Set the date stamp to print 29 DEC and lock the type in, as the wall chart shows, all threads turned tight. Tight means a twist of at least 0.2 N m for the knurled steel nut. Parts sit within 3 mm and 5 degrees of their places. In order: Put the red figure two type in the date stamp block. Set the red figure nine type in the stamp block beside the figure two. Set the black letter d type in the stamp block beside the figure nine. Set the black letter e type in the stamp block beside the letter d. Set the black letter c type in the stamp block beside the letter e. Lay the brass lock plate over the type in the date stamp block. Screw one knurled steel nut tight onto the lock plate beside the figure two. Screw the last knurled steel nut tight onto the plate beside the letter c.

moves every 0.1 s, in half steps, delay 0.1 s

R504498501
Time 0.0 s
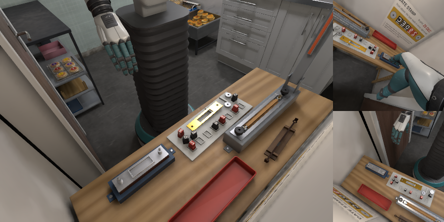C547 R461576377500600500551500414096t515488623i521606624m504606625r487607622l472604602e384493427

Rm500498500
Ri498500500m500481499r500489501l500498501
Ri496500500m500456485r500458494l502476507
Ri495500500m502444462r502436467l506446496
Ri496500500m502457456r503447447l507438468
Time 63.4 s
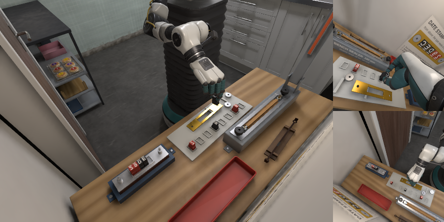C547 R532609363516597480554474420004t515532624i516558625m507545563r490543556l478542551e480585464

hold
R501496504500500500500
hold
hold
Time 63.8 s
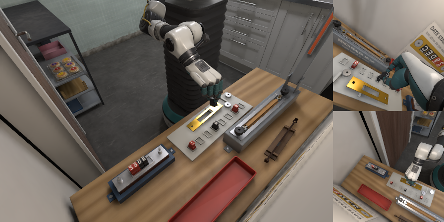C547 R530609362517596479560473425004t515532624i516558625m507545563r490543556l478542551e478583463

hold
R500496502 B500496500
B500490500
B500482500
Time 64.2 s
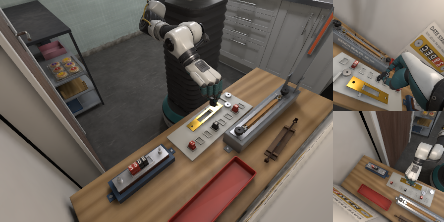C547 R530609362517596478560473425004t515532624i516558625m507545563r490543556l478542551e477583463

B500475500
B500468499
B501462499
B501458499
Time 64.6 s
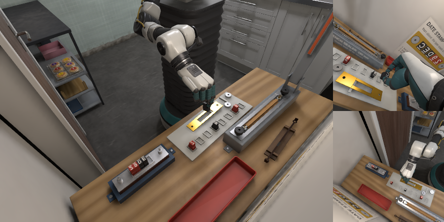C547 R524609357517596479560473425004t515532624i516558625m507545563r490543556l478542551e470583457

B501455500
B500451500
Rt503515496 B500450499
B500451499
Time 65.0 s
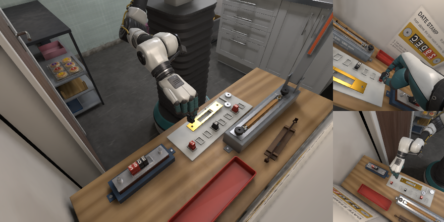C547 R507609343517596478560473425004t515532624i516558625m507545563r490543556l478542551e455583445

B501451499
B501453499
B500456499
B500460500
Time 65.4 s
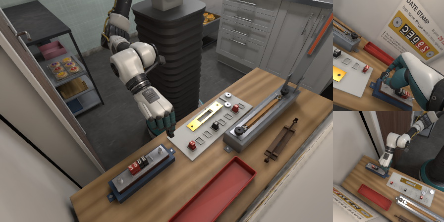C547 R490609330517596478560473425004t516532624i516558625m507545563r490543556l478542551e438583432

B500465500
B500473499
B500479499
B501486500
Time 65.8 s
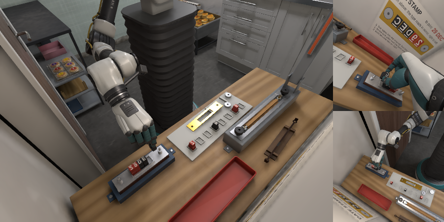C547 R478609321517596479560473425004t516532624i516558625m507545563r490543556l478542551e427583423

hold
hold
hold
hold
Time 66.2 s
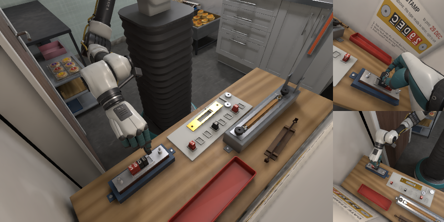C547 R476609319517596479560473425004t516532624i516558625m507545563r490543556l478542551e424583420

hold
hold
Rt500514495
hold
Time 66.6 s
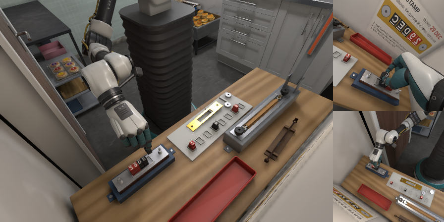C547 R476609319517596479560473425004t516532624i516558625m507545563r490543556l478542551e424583420

hold
hold
hold
R498500498
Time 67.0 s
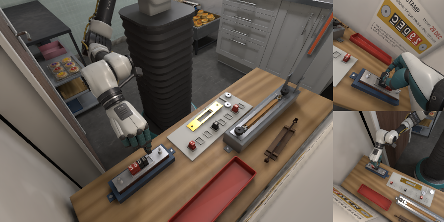C547 R476609319517596478560473425004t516532624i516558625m507545563r490543556l478542551e424583420

R497506494498500502500
R497510496
R500514500
R500522502
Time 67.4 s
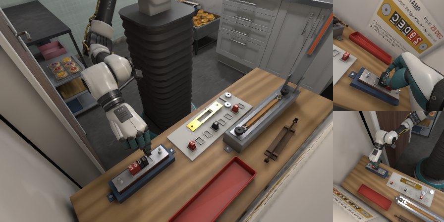C547 R475610318516596478560473425004t515532624i516558625m507545563r490543556l478542551e425583420

R500526502
R498524502
R498514502
R498508500
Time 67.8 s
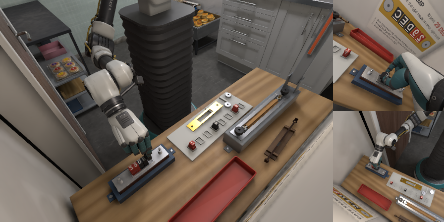C547 R475615317516596478560473425004t515532624i516558625m507545563r490543556l478542551e426585421

R498504500
R500504502
R501504504
hold
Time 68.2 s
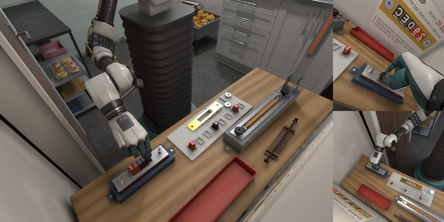C547 R475618317516596478560473425004t516532624i516558625m507545563r490543556l478542551e427585421

R499498506
R499496506502500502500
R499496504507500505500
R504498499516500512500
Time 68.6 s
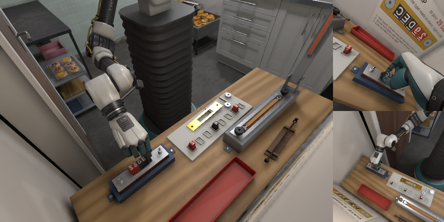C547 R474619318516596478560473425004t516532624i516558625m507545563r490543556l478542551e426585421

R507500495523500517500
R509500493525500521500
R509500495525500521500
R506498497516498514500
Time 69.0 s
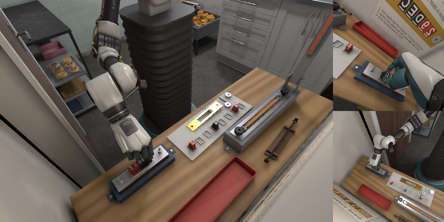C547 R475619316506599492562490422004t516533624i516558625m507545563r490543556l478542551e436583416

R504496499507498507500
R500498500503500504500
hold
hold
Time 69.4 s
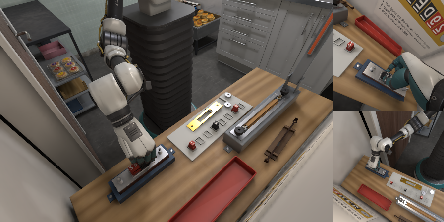C547 R476620316499600500563500422004t515532624i516558625m507545563r490543556l478542551e444580412

hold
Rt501507498i501493498
Rt500501500i500501500
Rt500498500i500502500
Rt500496500i500504500
Rt500492500i499509500m500500502r500499502l500499501
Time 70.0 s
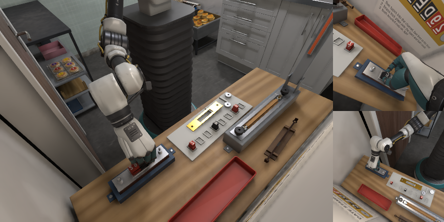C547 R476620316499600500563501422007t515531624i516560626m507545563r490543556l478542551e444579411

Ri499509500m500497504r500498505l500500503
Rt500497500i500506500m500499507r500499504l500499504
Ri500502500m500500504r500498506l501497504
R499490504m500501506r500499505l501498505
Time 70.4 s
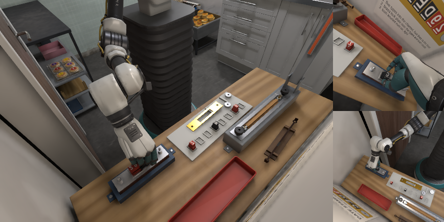C547 R476620316499600500563501422016t515524624i515569626m507543568r490542560l478541554e444579412

R498482502i500499500m500500505
R500478502
Rr500500502l500500502
Rm500500501
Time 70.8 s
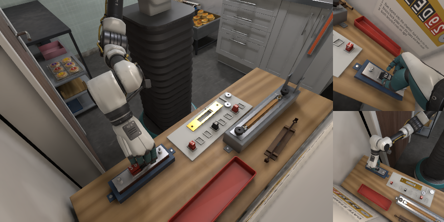C547 R475618316499600500563501422016t515525624i515568626m507543573r490541565l479539558e444579411

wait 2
Rt499499500i499502500
Rt499491502i499511502
Rt499478502i499524501
Rt500469500i500529499
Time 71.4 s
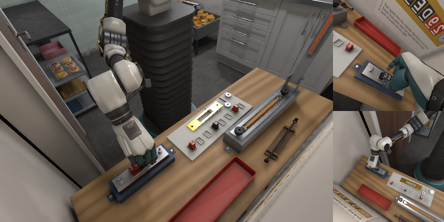C547 R475618316499600500563501422023t515521625i515575627m507543574r490541566l478539560e444579411

Rt501471497i501527496
Ri501516497
hold
hold
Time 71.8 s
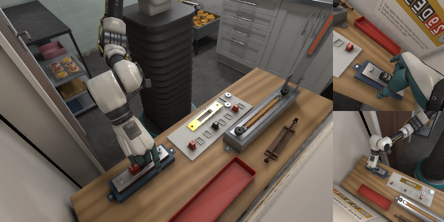C547 R475618316499600500563501422070t515489623i515605624m507543574r490541566l478539560e444579411

hold
R524498529t500515501i500489501
R553498555t500516500i500488501
R578500579500498498500t500514498i500487500
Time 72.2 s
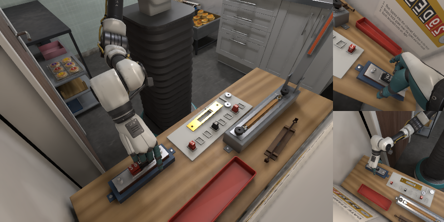C547 R479618319499600500563501422061t515495624i515599625m507543574r490541566l478539560e444580412

R592500590t500509493i500488490
R597502595t500511486i500487484
R597502593500498500500t501511485i501489484
R597502593t500505491i500497492
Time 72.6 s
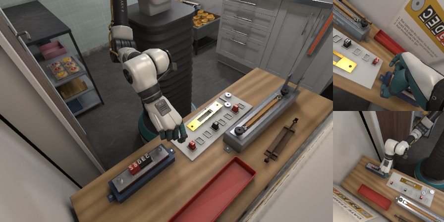C547 R497619336500600499563500423035t516512615i515580614m507543574r490541566l478539560e448592423

R597504597i500501500
R597502595500498500500t500503499i500499501m500500499r500500499l501500499
R592502592t500502498i500498498m499500501r500499500l501500500
R582500579502498500500t500503499i500497498m499500500l500500499
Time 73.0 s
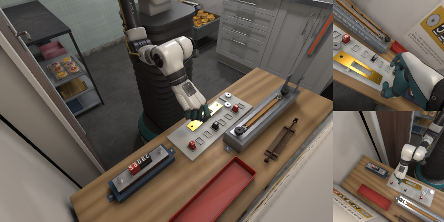C547 R516620355500600499564499423030t516516608i516578610m507543573r490541566l479539559e463600437

R564500563t500505499i501495498m500500498r500500497l500500498
R536500537t500500499i500500499m500501500r500500501l500500501
Rr500500501l500500501
Rm500500502r500500502
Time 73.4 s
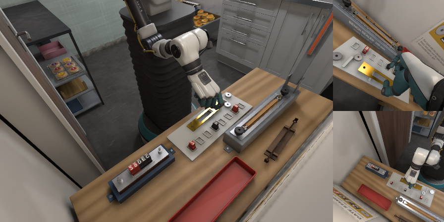C547 R527620366500600500565500424025t516519607i516575607m506544573r490540565l479539559e477602448

Ri500501500
hold
R503512504501500496500
R502540502507500491500
